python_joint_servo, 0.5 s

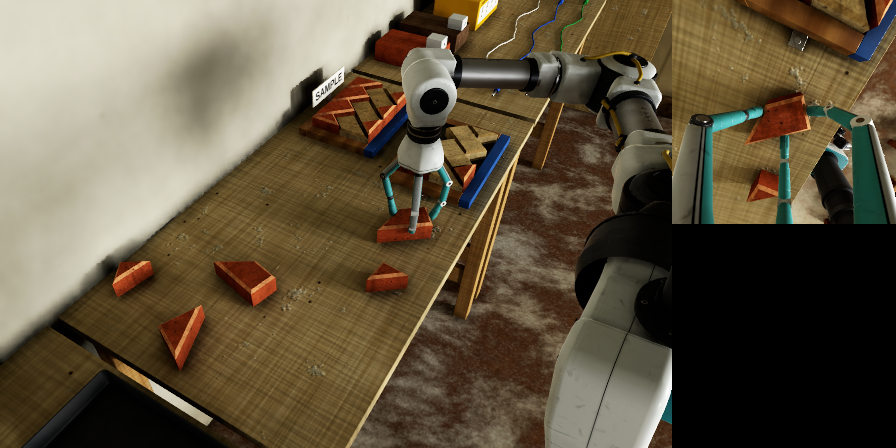R joints 89 72 -77 115 -91 95 44, 454 -300 40, 0 0 -100, -100 3 0, 60, tips 0 -43 200, 38 23 200, -19 12 201. Torso joints 235. Base. Camera 110 427 774, 43 -59 -69, -81 -59 0
arm.servo_j([1.551, 1.260, -1.340, 2.002, -1.592, 1.658, 0.765])
arm.gripper.move(0.060)
arm.move_thumb(0.000, -0.043, 0.200)
arm.move_index(0.038, 0.023, 0.200)
arm.move_middle(-0.019, 0.012, 0.201)
torso.move(0.235)
base.move(0.000, 0.000, 0.000)

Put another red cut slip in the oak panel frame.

arm.servo_j([1.636, 1.292, -1.259, 1.872, -1.527, 1.798, 0.583])
arm.gripper.move(0.045)
arm.move_thumb(0.000, -0.023, 0.197)
arm.move_index(0.020, 0.011, 0.197)
arm.move_middle(-0.002, 0.000, 0.195)
